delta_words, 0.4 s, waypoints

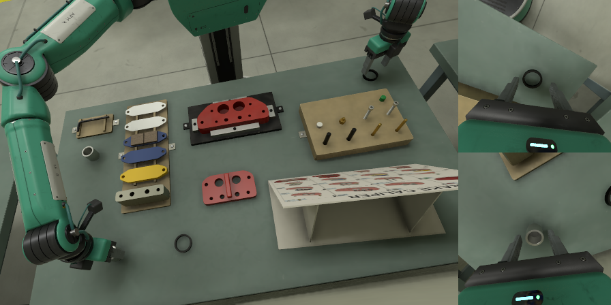R -399 699 79, 1 100 0, 99 -1 -13, 56. L 412 700 655, 0 100 1, 92 -1 39, 67. Base. Camera 1541, -10 89 45, 99 11 0

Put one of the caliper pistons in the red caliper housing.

R right 0 close 32 L right 0 B500500500
